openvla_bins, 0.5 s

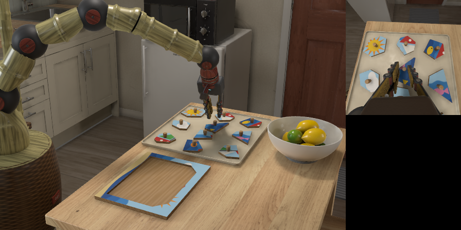R 163 -11 1787, 15 68 72, 94 13 -32, 25. Base. Camera 743, 0 -92 -38

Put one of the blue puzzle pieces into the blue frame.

131 143 138 128 126 128 49 128 128 128
